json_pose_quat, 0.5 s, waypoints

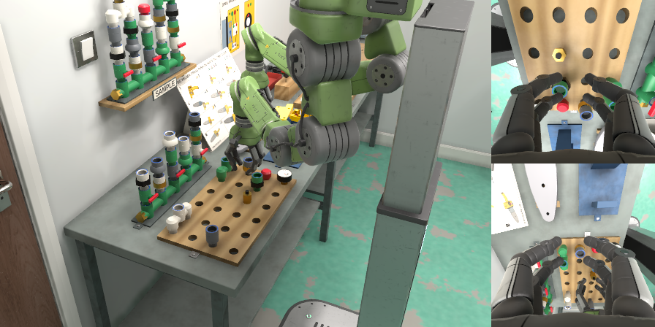R 446 -276 196, 0 1 -100, -100 0 0, 33, tips 19 -24 147, 18 24 147, -18 24 147, -18 -24 147. L 385 -77 102, 1 1 -100, 100 -1 1, 33, tips 19 24 146, 18 -24 146, -18 -24 146, -18 24 147. Base. Camera -179 1073 904, 37 -76 -53, -90 -44 0
{"right": {"position": [0.446, -0.276, 0.196], "rotation": [0.004, -0.707, 0.707, 0.002], "gripper": 0.033, "thumb": [0.019, -0.024, 0.147], "index": [0.018, 0.024, 0.147], "middle": [-0.018, 0.024, 0.147], "ring": [-0.018, -0.024, 0.147]}, "left": {"position": [0.385, -0.077, 0.102], "rotation": [0.000, 0.711, 0.703, 0.006], "gripper": 0.033, "thumb": [0.019, 0.024, 0.146], "index": [0.018, -0.024, 0.146], "middle": [-0.018, -0.024, 0.146], "ring": [-0.018, 0.024, 0.147]}, "base": [0.000, 0.000, 0.000]}

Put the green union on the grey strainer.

{"right": {"position": [0.439, -0.289, 0.187], "rotation": [0.000, -0.707, 0.707, 0.001], "thumb": [0.018, -0.025, 0.147], "ring": [-0.018, -0.025, 0.147]}, "left": {"position": [0.354, -0.110, 0.078], "rotation": [-0.002, 0.708, 0.706, 0.002], "gripper": 0.032, "thumb": [0.018, 0.024, 0.147], "index": [0.018, -0.026, 0.146], "middle": [-0.018, -0.026, 0.146], "ring": [-0.018, 0.024, 0.146]}}
